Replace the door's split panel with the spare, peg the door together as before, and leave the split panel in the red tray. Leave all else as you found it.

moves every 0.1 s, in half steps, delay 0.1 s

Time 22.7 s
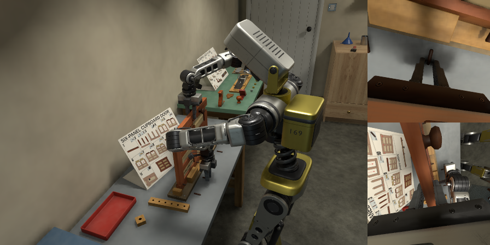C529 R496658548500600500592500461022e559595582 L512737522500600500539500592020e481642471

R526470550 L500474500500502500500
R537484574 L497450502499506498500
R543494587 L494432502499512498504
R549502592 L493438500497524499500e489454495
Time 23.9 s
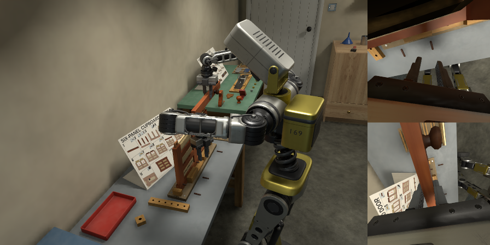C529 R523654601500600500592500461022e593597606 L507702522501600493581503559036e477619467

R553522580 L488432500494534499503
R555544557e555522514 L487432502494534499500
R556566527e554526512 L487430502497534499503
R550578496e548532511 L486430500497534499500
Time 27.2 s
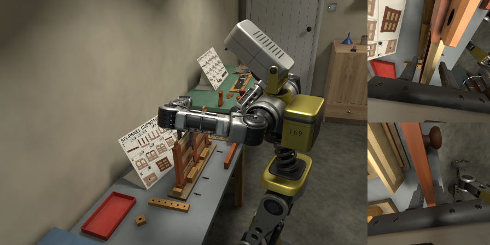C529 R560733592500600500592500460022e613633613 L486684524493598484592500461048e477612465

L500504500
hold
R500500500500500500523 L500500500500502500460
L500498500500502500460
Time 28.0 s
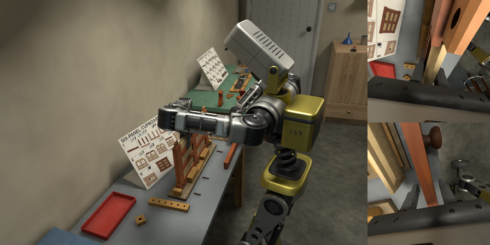C529 R560733592500600500592500460045e613633613 L486686524493598484592500460021e477613465

R500470500 L500450500
R500458500 L500432500
R500444507500500500497 L500424500
R500430519e530464502 L500422500e507460493
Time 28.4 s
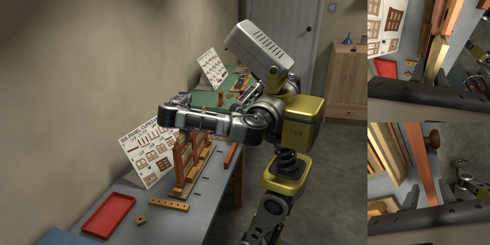C529 R560727592500600500592500460045e616631613 L486676524493598484592500460021e477609463

R499434542502500499495 L500422500e510456493
R499454570502498499500 L500424500
R497472590502498499495 L505436485
R496482596 L511454455
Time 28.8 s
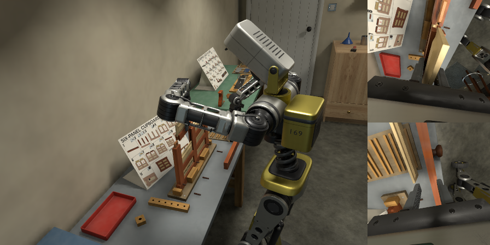C529 R560714601500600501592500461037e622624613 L486659524493598484592500460021e479600462

R497486583502500499500 L515488432
R497490564 L515532425
R499494542 L514564431
R499498517502500499500 L514578438e492532448
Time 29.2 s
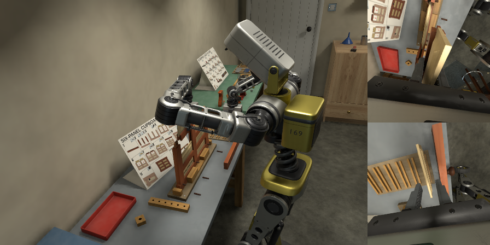C529 R559711619500600502592500461032e623624613 L488657512493599484592500460021e478600450

R501500504502500499497 L515582442e495532456
R500500500502500499497 L514582445e496536457
L512582446e497540459
L512582446e499542458
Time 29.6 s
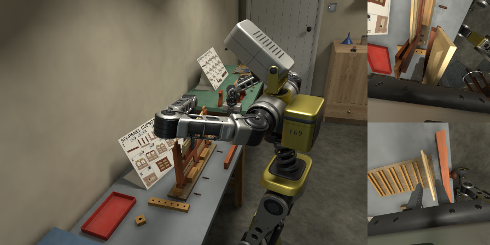C529 R559711622501600502592500461029e623624613 L492674499493598484592500460021e477607439

L512582446e502540463
L512584446e504538462
L511582447
L512582446
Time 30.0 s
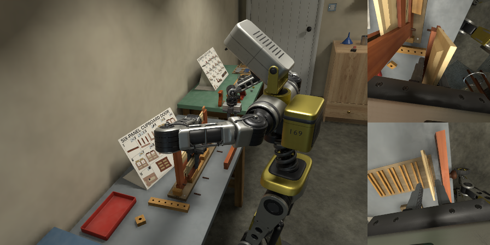C529 R559711622501600503592500461029e623623613 L494693487493598484592500460021e477616431

L514582448
L512584449
L511584452e513548470
L510586457
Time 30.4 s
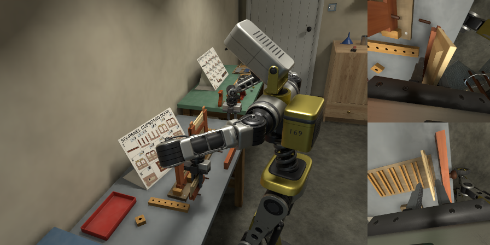C529 R559711622501600503592500461029e623623613 L497711475493598484592500460021e479625424

L506580470
L503566486e507542500
L502546499e506536501
L500526500
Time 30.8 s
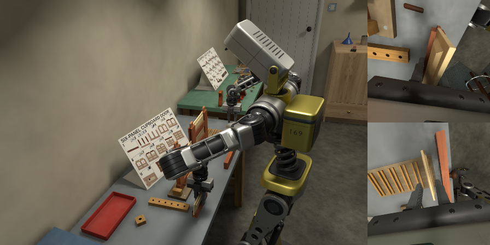C529 R559711622501600503592500461029e623623613 L498729469493598484592500460021e481635421

L500514500
L500510500
L501508502
hold
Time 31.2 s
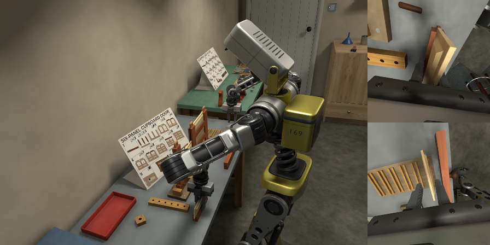C529 R559711622501600503592500461029e623623613 L498733469493598484592500460021e481638422

L500500500
hold
hold
L500500500500500500529
hold
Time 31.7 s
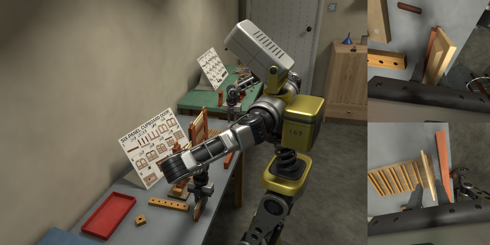C529 R559711622501600503592500461029e623623613 L499734469493598484592500460021e481639423

hold
hold
L500490500
L500472500
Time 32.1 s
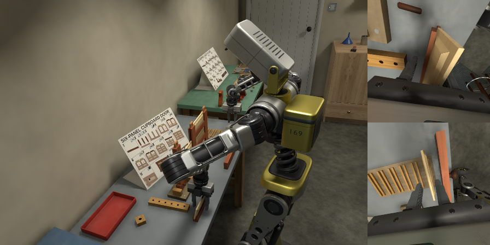C529 R559711622501600503592500461029e623623613 L499734469493598484592500460050e481639423

L500454500
L500442500
L500434500
L500432500
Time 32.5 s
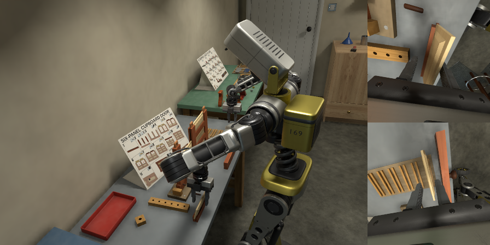C529 R559711622501600503592500461029e623623613 L499725469493598484592500460050e482635419

L498428508
L497420524e494466506
L496416541
L494416552
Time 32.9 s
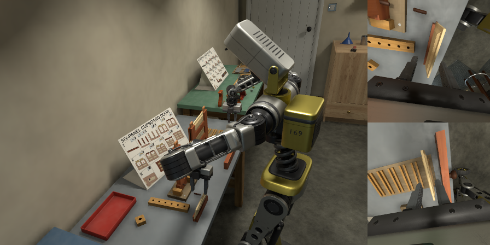C529 R559711622501600503592500461029e623623613 L498709471493598484592500460050e482628416

L493416555
L492416558
L494418559
L492418560e486458552
